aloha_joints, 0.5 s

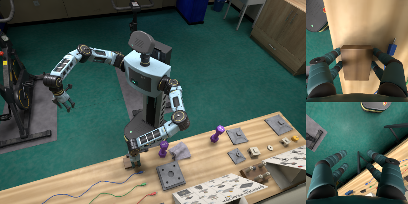R joints 128 24 -126 58 -52 94 108, 572 -222 290, 0 0 -100, -12 99 0, 45, tips 18 -31 131, 19 30 131, -19 30 131, -19 -30 131. L joints 100 46 -119 87 -81 68 90, 522 258 21, 0 -1 -100, 61 79 -1, 65, tips 19 40 131, 19 -41 131, -19 -41 131, -19 40 131. Torso joints 639. Base. Camera 849 568 1206, -53 -32 -78, -56 82 4
[1.745, 0.796, -2.080, 1.523, -1.415, 1.187, 1.576, 0.58, 0.019, 0.040, 0.131, 0.019, -0.041, 0.131, -0.019, -0.041, 0.131, -0.019, 0.040, 0.131, 2.230, 0.420, -2.199, 1.017, -0.910, 1.642, 1.880, 0.40, 0.018, -0.031, 0.131, 0.019, 0.030, 0.131, -0.019, 0.030, 0.131, -0.019, -0.030, 0.131, 0.639, 0.000, 0.000, 0.000]

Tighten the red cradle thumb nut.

[1.743, 0.800, -2.080, 1.528, -1.416, 1.182, 1.577, 0.79, 0.019, 0.052, 0.131, 0.019, -0.053, 0.131, -0.019, -0.052, 0.131, -0.019, 0.052, 0.131, 2.232, 0.421, -2.199, 1.020, -0.910, 1.642, 1.882, 0.52, 0.018, -0.037, 0.131, 0.019, 0.037, 0.131, -0.019, 0.037, 0.131, -0.019, -0.037, 0.131, 0.639, 0.000, 0.000, 0.000]
